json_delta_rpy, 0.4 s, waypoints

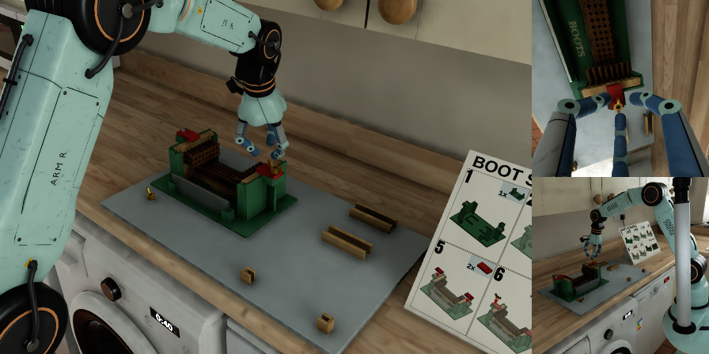R 560 79 172, 24 6 -97, 77 -62 15, 31, tips 0 -24 147, 20 12 146, -20 12 146. Base. Camera -124 -482 658, 65 54 -53, 64 -77 2

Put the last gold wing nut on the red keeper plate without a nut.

{"arm": {"position": {"x": -66.0, "y": 127.1, "z": -19.5}, "rotation": {"roll": 2.7, "pitch": -19.2, "yaw": 10.4}, "thumb": {"thumb_x": 0.0, "thumb_y": 0.2, "thumb_z": 0.2}, "index": {"index_x": -0.1, "index_y": 0.0, "index_z": 0.0}, "middle": {"middle_x": 0.3, "middle_y": -0.3, "middle_z": 0.0}}}
